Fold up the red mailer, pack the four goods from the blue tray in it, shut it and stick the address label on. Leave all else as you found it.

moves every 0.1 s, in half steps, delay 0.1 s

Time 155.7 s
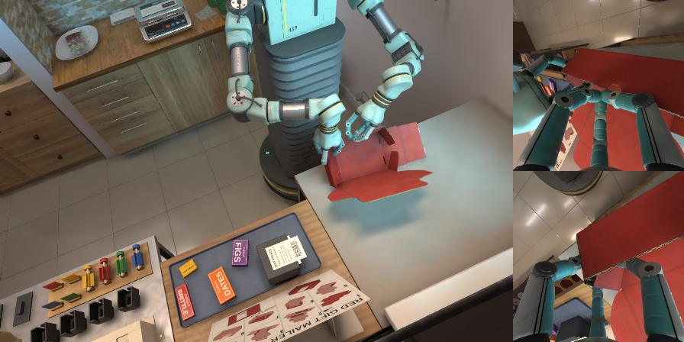C554 R528725417500600500569500428040t500472647i525516647m477512647e459666434 L551713424447582477557554562000t500511642i506502641m496502641e612689496

Lt500492496i487505491m513506491
Lt500499499i494501497m505502497
Lt500505502i502497502m498498502
Lt500506502i504496503m496497503
Rt500501500i498498499m502501499
R496496502t500505498i493495497m507498497 Lt500495497i492503495m507503495
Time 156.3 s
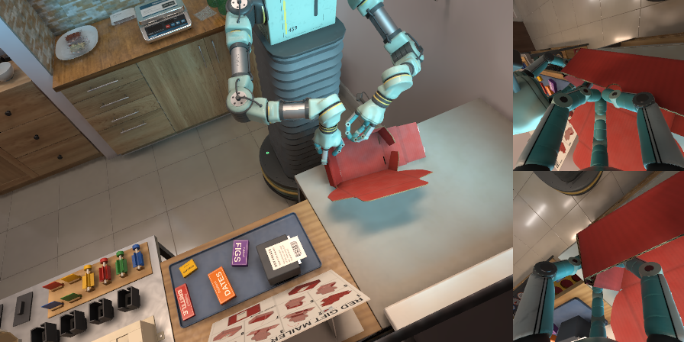C554 R528725417500600500569500428040t500472647i525516647m477512647e459666434 L551713424447582477557554562004t500515644i508499643m493500643e612689496

Rt500510497i487492495m513495495 Lt500483491i479511484m521511484
R494496501t500515494i480488490m519491491 Lt500477487i472515476m527514476
R494496501t500516493i477487488m522489488 Lt500483490i477512480m524512480
Rt500512494m518492490 Lt500490495i484507489m517508488
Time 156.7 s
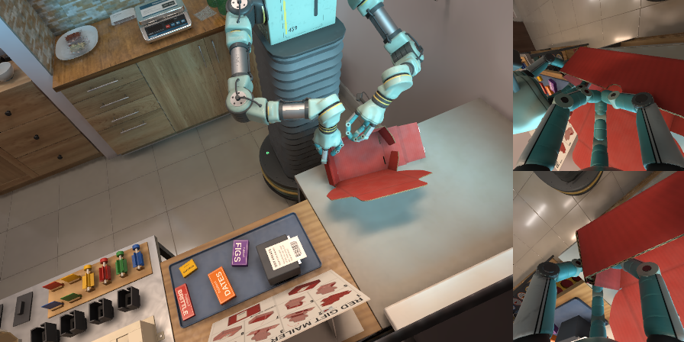C554 R527725417500600500569500428026t500480644i520512645m483508644e459665434 L551713424447582477557554562000t500511642i505501641m495501641e612689496

R496498502t500512495i477487487m515496493 Lt500496498i491503495m510504494
Ri477485487m512500496 Lt500503501i499499500m502500500
Lt500507503i504497503m497497503
Rm512501496 Li504497502m497497502
